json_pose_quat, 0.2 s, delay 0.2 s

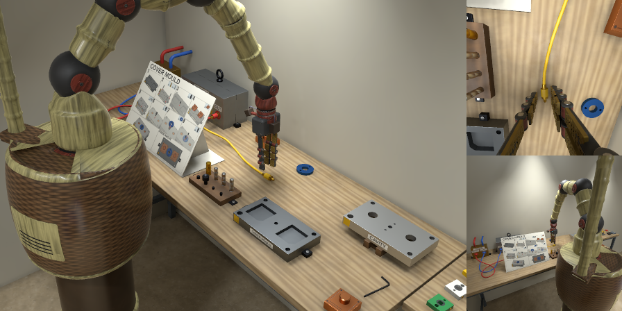R 530 -346 66, -2 -7 -100, 96 -28 0, 30. Base. Camera -916 -957 1058, 76 39 -53, 47 -88 2
{"arm": {"position": [0.530, -0.346, 0.066], "rotation": [0.022, 0.800, 0.598, -0.029], "gripper": 0.030}, "base": [0.000, 0.000, 0.000]}

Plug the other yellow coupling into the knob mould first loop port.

{"arm": {"position": [0.530, -0.346, 0.063], "rotation": [0.024, 0.800, 0.599, -0.029]}}
